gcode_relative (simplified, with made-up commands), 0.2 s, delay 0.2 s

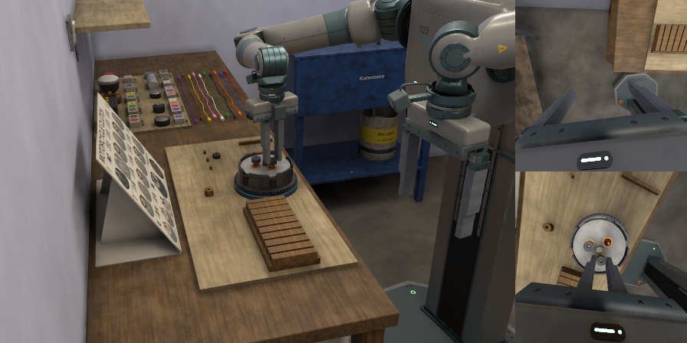R 457 -211 908, 0 0 -100, -100 -6 0, 23. L 455 391 1080, 0 0 -100, 0 -100 0, 128. Base. Camera 1021 976 1552, -36 -81 -46, -91 41 -2

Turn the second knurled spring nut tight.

T1 G91 G1 X-1.3 Y0.4 Z-0.2 A0.0 B0.0 C22.9 S38.5
